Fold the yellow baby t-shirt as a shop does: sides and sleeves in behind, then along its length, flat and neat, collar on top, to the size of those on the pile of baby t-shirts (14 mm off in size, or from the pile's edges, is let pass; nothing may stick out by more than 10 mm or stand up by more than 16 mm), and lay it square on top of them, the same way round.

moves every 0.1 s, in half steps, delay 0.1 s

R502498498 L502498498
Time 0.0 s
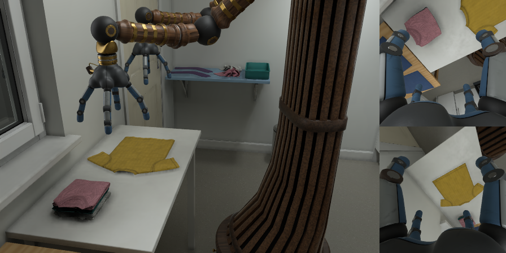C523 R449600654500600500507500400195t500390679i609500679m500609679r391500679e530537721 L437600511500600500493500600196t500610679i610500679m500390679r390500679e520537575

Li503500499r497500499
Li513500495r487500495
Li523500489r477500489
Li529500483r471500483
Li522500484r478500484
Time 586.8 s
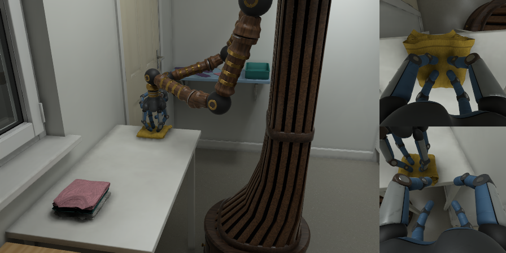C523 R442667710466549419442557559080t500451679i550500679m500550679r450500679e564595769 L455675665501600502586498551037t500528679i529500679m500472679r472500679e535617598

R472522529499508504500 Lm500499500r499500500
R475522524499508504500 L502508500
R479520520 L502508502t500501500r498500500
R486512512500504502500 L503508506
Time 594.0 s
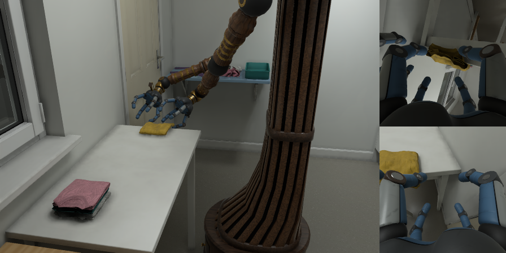C523 R431674720458546421444555562109t500436679i564500679m500564679r436500679e554595764 L469675701429539441557581485110t500565679i564500679m500436679r436500679e538588657

R499496484 L499496480 B500493500
R499498480 L499496478 B500492500
R499498478e489498498 L498496476 B500490500
R498498476e489498498 L498498474 B500489500
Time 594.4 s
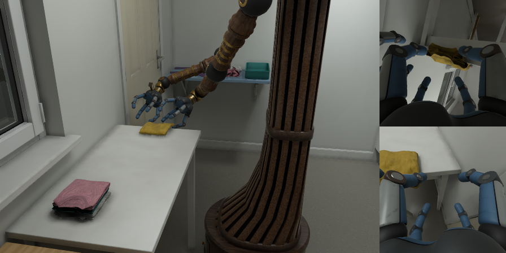C523 R431674720458546421444555562109t500436679i564500679m500564679r436500679e554596767 L470675700429539442557581485110t500565679i564500679m500436679r436500679e536594652

R498496476 L496498474 B500488500
R498498472 L496498472 B500487500
R497498470 L497498468 B500486500
R497498468 L497498468 B500486500
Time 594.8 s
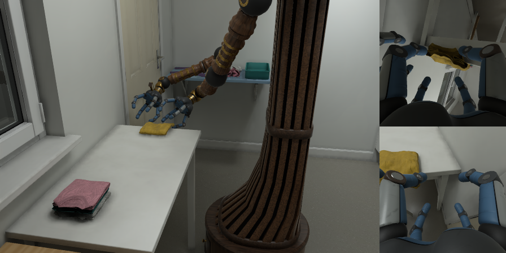C523 R431674720459546421444555562109t500436679i564500679m500564679r436500679e555596771 L469674700429539442557581485110t500565679i564500679m500436679r436500679e535600649

R497498466 L497498466 B500485500
R497496466 L494498464 B500484500
R495496466 L494498464 B500484500
R495498466e485498494 L495498466 B500484500
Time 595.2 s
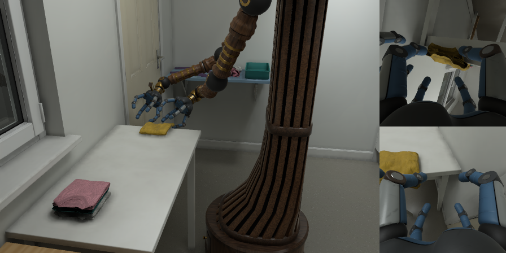C523 R431674719458546421444555562109t500436679i564500679m500564679r436500679e555597775 L469675700429540442557581485110t500565679i564500679m500436679r436500679e536605646

R496498464 L496498464 B500484499
R495498466 L496498464 B500483499
R497498466 L496500464 B500483500
R497496466 L495500466 B500484501
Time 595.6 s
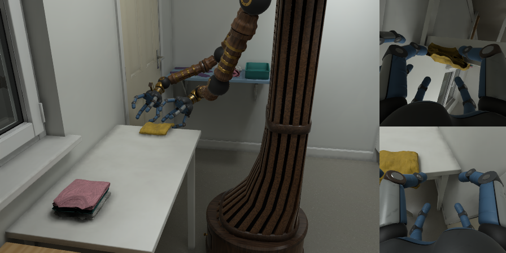C523 R431674720458546421444556562109t500436679i564500679m500564679r436500679e555598781 L470674700429540442557581485110t500565679i564500679m500435679r436500679e538610645

R497498466 L495498466 B500484500
R497498466 L495498466 B500484500
R495498468 L495498468 B500485500
R495498470 L497498470 B500486500
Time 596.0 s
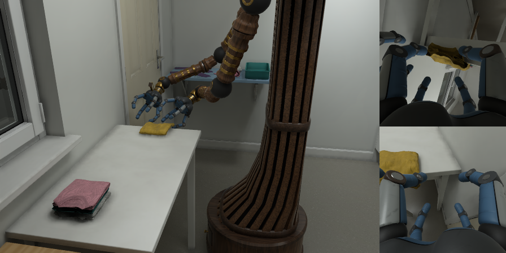C523 R431674719458546421444555562109t500436679i564500679m500564679r436500679e555599786 L469674700429540442557581485110t500565679i564500679m500436679r436500679e541613644

R497498470e485498494 L497498470 B500487499
R498496474 L498500472 B500488500
R498496476 L498498474 B500489500
R498498476 L498498476 B500489500
